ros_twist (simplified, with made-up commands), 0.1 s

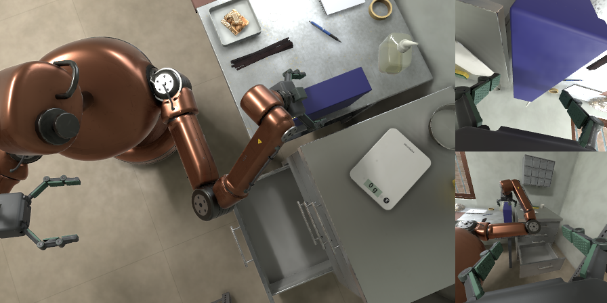R 474 -78 1038, 27 94 -21, 92 -18 36, 138. L 411 616 927, 0 71 -71, -100 -1 0, 138. Camera 588 274 1901, -13 5 -99, 37 93 0

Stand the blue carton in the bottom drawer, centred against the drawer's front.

right_twist: {linear: {x: 0.000, y: 0.000, z: 0.000}, angular: {x: 0.00, y: 0.00, z: 0.00}}
right_gripper: {position: 0.138}
left_twist: {linear: {x: -0.002, y: 0.049, z: -0.040}, angular: {x: -0.02, y: 0.01, z: 0.00}}
left_gripper: {position: 0.098}
